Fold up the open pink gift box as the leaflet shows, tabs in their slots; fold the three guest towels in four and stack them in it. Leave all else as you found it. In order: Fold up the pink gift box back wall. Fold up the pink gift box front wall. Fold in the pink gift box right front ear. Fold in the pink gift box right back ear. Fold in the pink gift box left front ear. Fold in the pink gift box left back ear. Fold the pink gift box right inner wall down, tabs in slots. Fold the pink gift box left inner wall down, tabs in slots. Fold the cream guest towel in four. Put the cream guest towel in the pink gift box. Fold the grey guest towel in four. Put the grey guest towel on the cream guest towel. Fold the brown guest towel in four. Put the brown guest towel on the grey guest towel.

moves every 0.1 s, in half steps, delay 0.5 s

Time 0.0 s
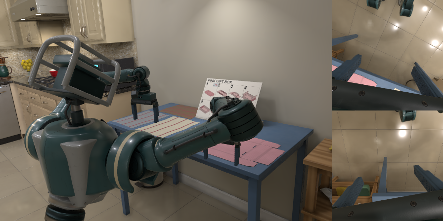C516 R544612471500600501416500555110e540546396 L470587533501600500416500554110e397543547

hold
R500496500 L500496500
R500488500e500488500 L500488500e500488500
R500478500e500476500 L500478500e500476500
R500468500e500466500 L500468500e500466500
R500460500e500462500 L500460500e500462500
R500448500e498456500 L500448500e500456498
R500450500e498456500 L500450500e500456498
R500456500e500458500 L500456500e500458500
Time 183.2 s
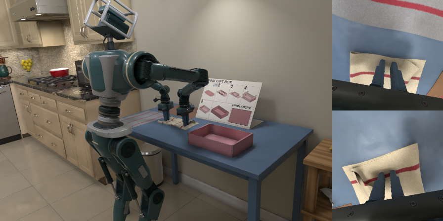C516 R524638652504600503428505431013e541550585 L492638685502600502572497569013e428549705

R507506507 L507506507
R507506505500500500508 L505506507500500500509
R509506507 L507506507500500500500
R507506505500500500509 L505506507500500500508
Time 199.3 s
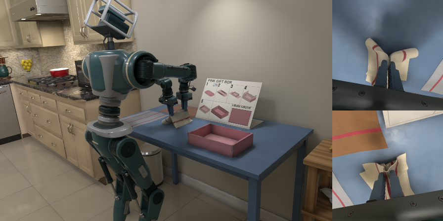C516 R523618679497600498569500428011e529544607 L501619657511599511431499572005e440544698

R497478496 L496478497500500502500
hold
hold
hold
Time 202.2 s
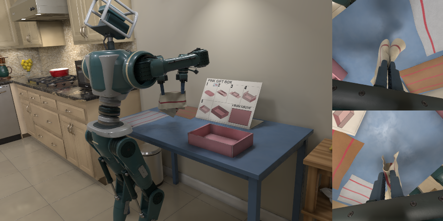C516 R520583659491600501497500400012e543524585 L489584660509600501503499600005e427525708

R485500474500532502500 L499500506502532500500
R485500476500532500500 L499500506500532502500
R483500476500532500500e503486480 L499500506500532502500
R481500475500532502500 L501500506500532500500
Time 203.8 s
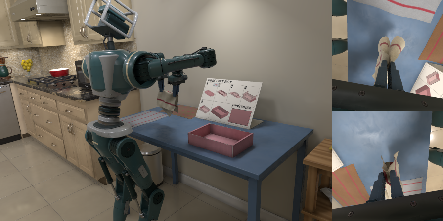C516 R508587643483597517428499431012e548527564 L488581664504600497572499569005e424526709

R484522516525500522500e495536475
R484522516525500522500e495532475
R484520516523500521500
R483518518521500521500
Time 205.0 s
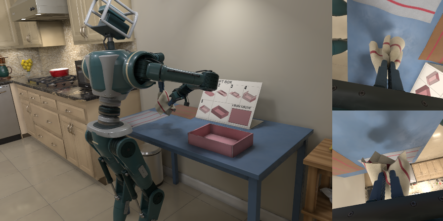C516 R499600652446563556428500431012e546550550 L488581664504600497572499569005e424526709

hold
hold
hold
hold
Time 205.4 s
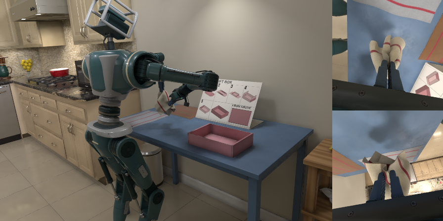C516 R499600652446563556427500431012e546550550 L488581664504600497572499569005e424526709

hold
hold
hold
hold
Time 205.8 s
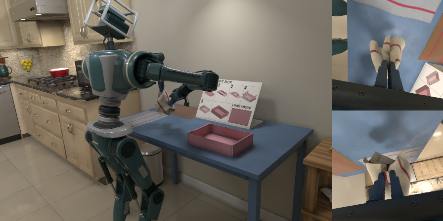C516 R499600652446563556428500431012e546550550 L488581664504600497572499569005e424526709

R500500500500500500510
R500500500500500500505
R500500500500500500519
hold
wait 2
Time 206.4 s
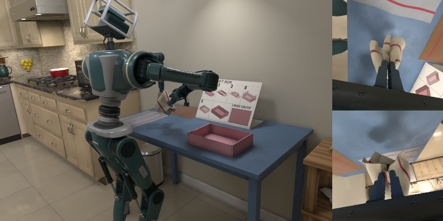C516 R499600652446563556428500431012e546550550 L488581664504600497572499569005e424526709

R500500500500500500505
R507492491502500502500
R519480480505500505505
R526472471507500507500 L500500500
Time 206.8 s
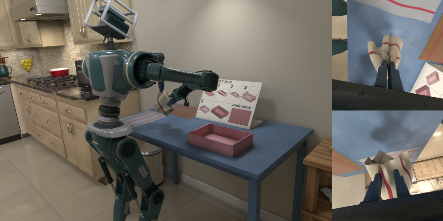C516 R499600652446563556428500431035e546550550 L488581664504600497572499569005e424526709

R526470469507498507500
R520480470511500510500 L500490500
R512494469514500514500 L500476500
R508504467516500516500 L500466500
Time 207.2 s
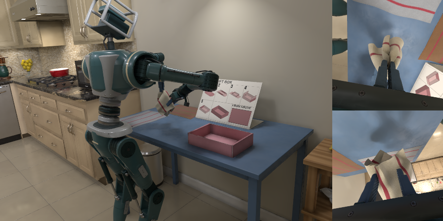C516 R500599651446562557427500431044e546549546 L488581664504600497572499569005e424526709

R508504467516500516500 L500464500
R506504467516500516500 L500466502
R506504467518500517500 L500464500
R508504467518500517500 L500466500
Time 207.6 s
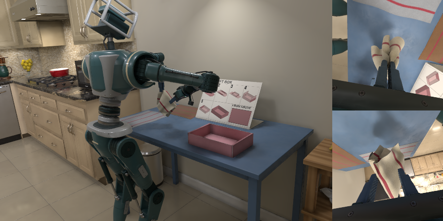C516 R505594644442554561428500431045e544550536 L488580664504600497572499569005e424525709

R508502467516500514500 L502466500
R505502476513500510500 L500476500
L500490500
hold
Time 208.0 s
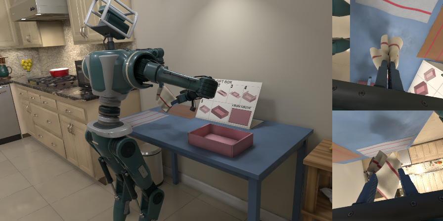C516 R507595637436539566428499431045e539554527 L488572664505600497572499569005e424521708

L500500500500502500500
hold
hold
hold
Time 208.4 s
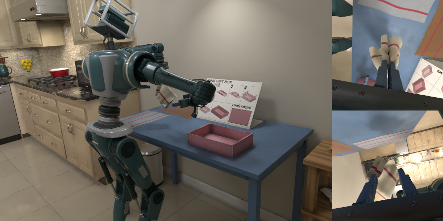C516 R509595631434526570428500431045e536556522 L488566664504600497572499569005e424519708

hold
hold
hold
hold
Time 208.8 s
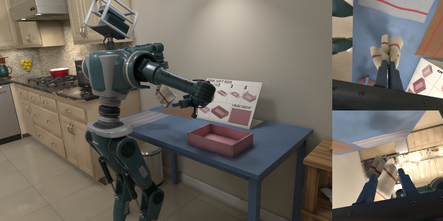C516 R509595631433526570428500431045e536556522 L488566664504600497572499569005e424519708

hold
hold
hold
hold
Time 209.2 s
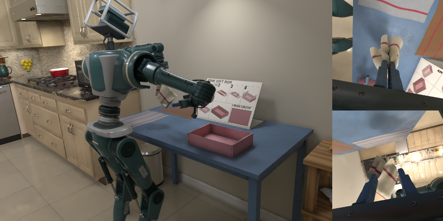C516 R509595631433526570428500431045e537556522 L488566664504600497572499569005e424519708

R497488508498498498507 L500500500500510500500
R494478515499498492514 L500500500500522500500
R493472519499498490500 L500500500500528500500
R494472517499498490509 L500500500500528500500e500498500
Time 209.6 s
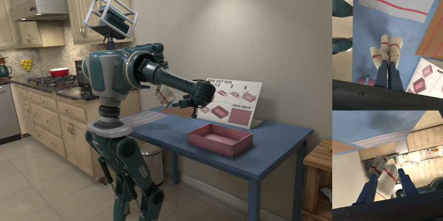C516 R508595631433526570428500431045e537556522 L488566664504600497572499569005e424519708

R493472519499498490500 L500500500500528500500
R491472519499498490507 L500500500500528500500
R491472519499496490500 L500500500500526500500
R493472519497496492507 L502500500500526500500
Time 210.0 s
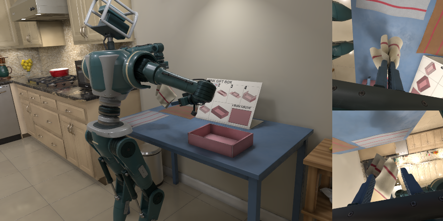C516 R507592634434529569429503430059e538555524 L488566664504600496581499559005e424520708

R494474517497498492500 L500500500500528500500
R492476515499498490500 L500500500500526500500
R494484511 L500498500500516498500
hold
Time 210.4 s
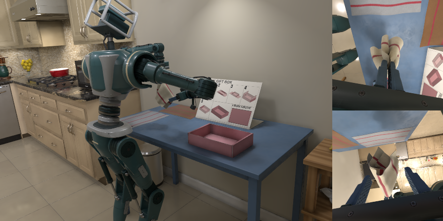C516 R506585638435536567431509428077e540553527 L488566664503600496592499539005e425520708

hold
hold
hold
hold
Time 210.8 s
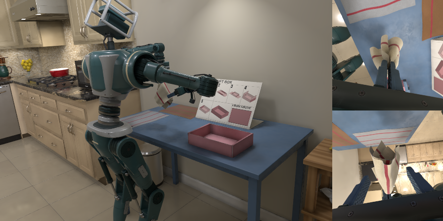C516 R504581641436539566432511427080e542551530 L488566664502600495597499526005e425521708

hold
hold
hold
hold
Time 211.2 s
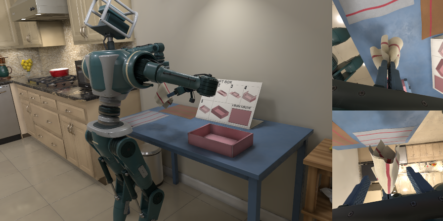C516 R504581641436539566432511427080e542551530 L488566664503600495597498525005e425521708

hold
hold
hold
hold
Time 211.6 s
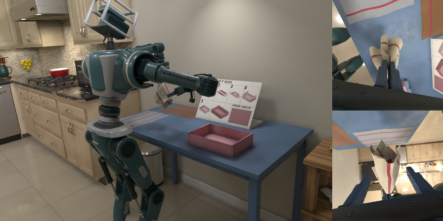C516 R504581641436539566432511427080e542551530 L488566664503600495597498525005e425521708

hold
R486504512
R473510525500500500503
R466514530
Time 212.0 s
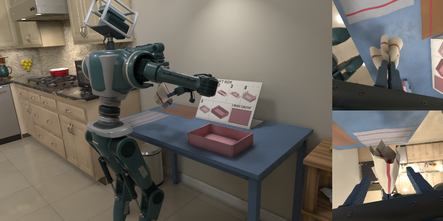C516 R504581641436539566432511427080e542551530 L488566664503600495597498525005e425521708

R468516530e509506536
R468514530e509506536
R470512528
R480508517 L500500500
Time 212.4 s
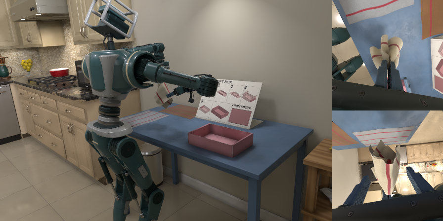C516 R501582645436539566432511427083e542552533 L488566664503600495597498525005e425521708

hold
hold
R502500498500500500491
hold
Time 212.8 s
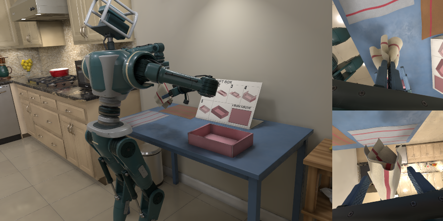C516 R494585651436539566432511427083e544554540 L488566664503600495597499525005e425521708

R500500500
hold
R500500500500500500490
R500500500
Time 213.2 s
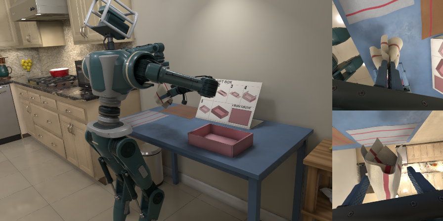C516 R494585651436539566432511427082e544555541 L488566664503600495597498525005e425521708

hold
hold
R500500500500500500490
hold
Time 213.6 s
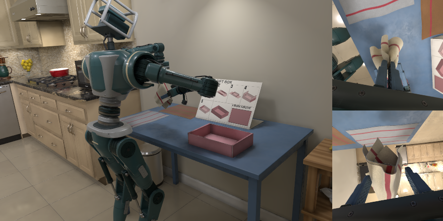C516 R494585651436539566432511427064e544555541 L488566664503600495597498525005e425521708

hold
hold
R500500500500500500491
hold
hold
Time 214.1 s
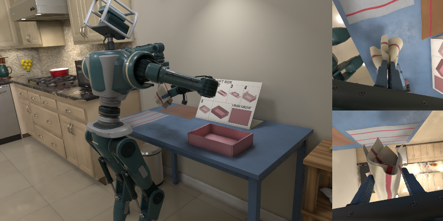C516 R494585651436539566432511427054e544555541 L488566664503600495597498525005e425521708

hold
hold
hold
hold
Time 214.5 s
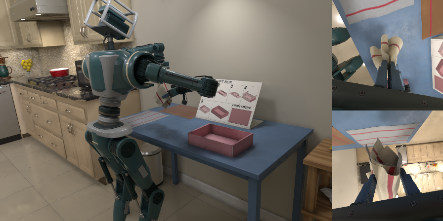C516 R494585651436539566432511427045e544555541 L488566664503600495597498525005e425521708

hold
hold
hold
hold
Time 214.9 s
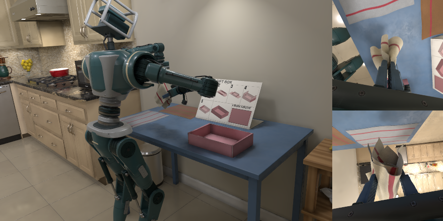C516 R494585651436539566432511427045e544555541 L488566664503600495597498525005e425521708

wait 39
R500500500500500500490
hold
hold
hold
R500500500500500500490
hold
hold
hold
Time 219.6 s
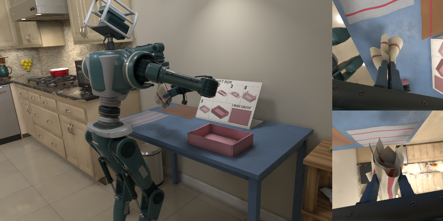C516 R494585651436539566432511427035e544555541 L488566664503600495597498525005e425521708

hold
hold
hold
hold
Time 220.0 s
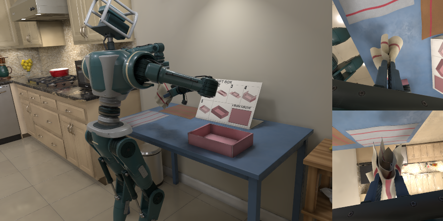C516 R494585651436539566432511427025e544555541 L488566664503600495597498525005e425521708

hold
R496502503
R493504507
R490506511
R493506509
R495504505
hold
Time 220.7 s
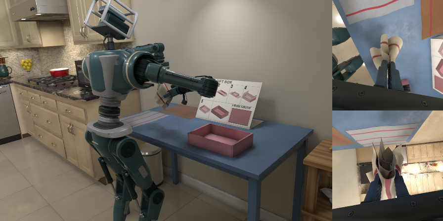C516 R493585651436539566432511427025e544555542 L488566664503600495597498525005e425521708

hold
R500500500500500500493
hold
hold
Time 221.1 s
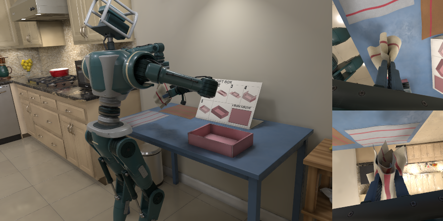C516 R492586653436539566432511427025e544556544 L488566664503600495597498525005e425521708

hold
R500500500500500500494
hold
R500500500500500500496
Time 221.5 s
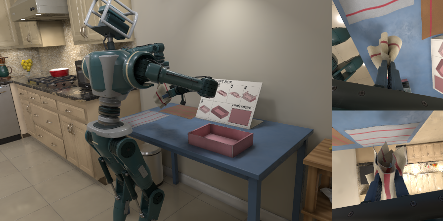C516 R492586653436539566432511427018e544556544 L488566664503600495597498525005e425521708

hold
hold
hold
R500500500500500500495
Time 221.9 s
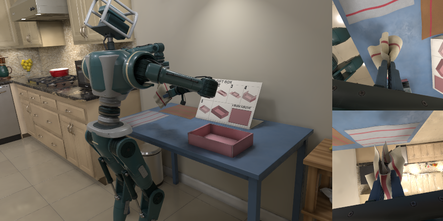C516 R492586653436539566432511428012e544556544 L488566664503600495597498525005e425521708

hold
hold
hold
hold
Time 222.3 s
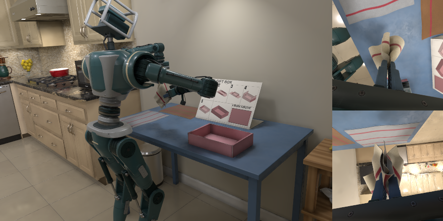C516 R492586653436539566432511428006e544556544 L488566664503600495597498525005e425521708

hold
hold
hold
hold
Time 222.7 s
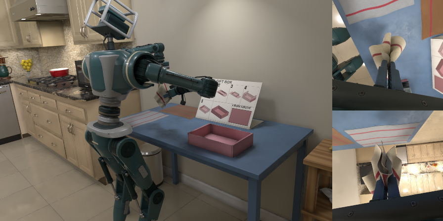C516 R492586653436539566432511428004e544556544 L488566664503600495597498525005e425521708

hold
hold
hold
hold
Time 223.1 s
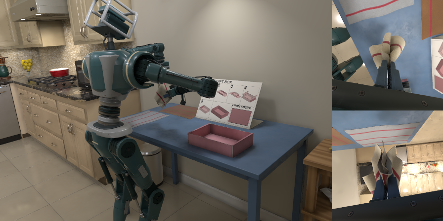C516 R492586653436539566432511428004e544556544 L488566664503600495597498525005e425521708

R509506495491500493500 L502508500498494500500
R517512490482502483500 L504516501498490500500
R522514489478504481500 L504520503500488500500
R521514491476504481500 L504520503500486500500e500500500
R521512491476502481500 L504520501498486500500
R521510491476502481500 L506518503498486500500
R522508489478502483500e508464519 L504520503500486500500
R524508489478504483500 L504520501500488500500
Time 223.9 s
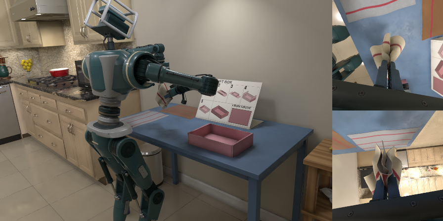C516 R494588652440549563432510427004e546550545 L488569664503600495595499530005e425523708

R523506491476504481500 L504520501498488500500
R521506491476502481500 L506520503498486500500
R521504493478502481500 L505520505500486500500
R521504491478504481500 L504518503500488500500
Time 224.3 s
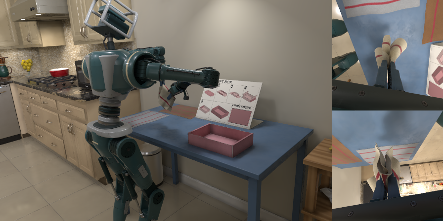C516 R499591650449567554432507427004e547543549 L489573665504600494592499540005e425524708

R521502491478504481500 L504518501500488500500
R519502492476502483500 L504518503498486500500
R519502494476502483500 L504520503498486500500
R519502494476502481500 L503520504500486500500
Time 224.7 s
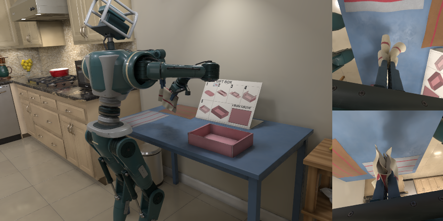C516 R504592648461581543431505428004e548537554 L490577665504600494587499549005e425526708

R519500494478502481500 L506518503500486500500
R519500494478504481500e495470540 L504518503500486500500
R517500494476504481500 L503520504500486500500
R515500494478502483500 L501518504500488500500
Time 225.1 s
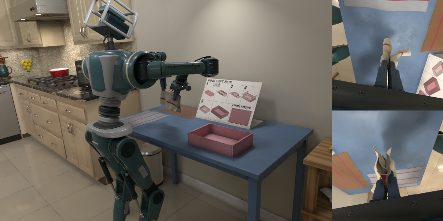C516 R508592646473592529430502429004e548532561 L491581665505600493582500557005e425528709

R511502495485502488500 L499512504500492502500
L497504504
hold
hold
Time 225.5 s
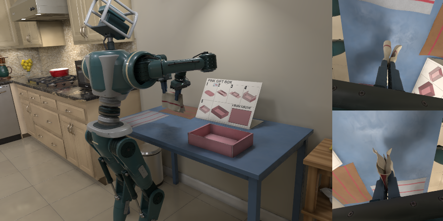C516 R512592645489599513428501430004e547526570 L493586665507600493575500566005e425530709

hold
hold
hold
hold
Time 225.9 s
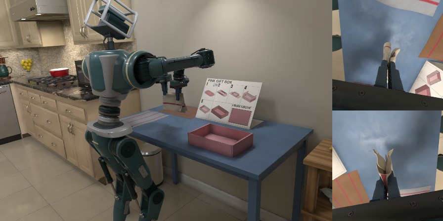C516 R513592645494600507428501431004e546525574 L493588665507599493573500569005e425531709

R498500502
R493502507
R493502505
hold
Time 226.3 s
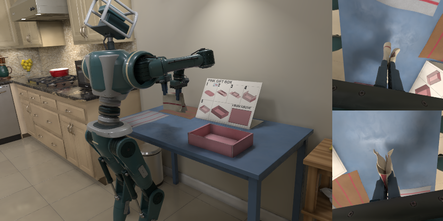C516 R513592645494600507428501431004e546525574 L493588665507599493573500569005e425531709

hold
hold
hold
B500499500
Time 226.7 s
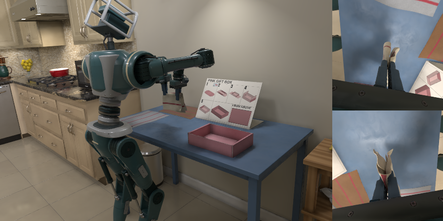C516 R512592646494600506428500431004e546525575 L493588666506600493572500569005e425531709

B500496500
B500493500
B500489500
B500485500
B500482500
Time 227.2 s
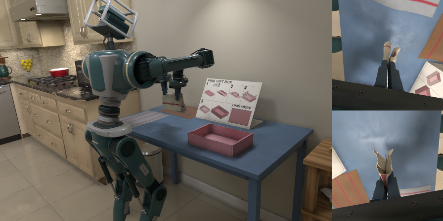C516 R512592646494600507428500431004e546525575 L493588666506600493572500569005e426531708

B500479500
B500476500
B500473500
B500471499
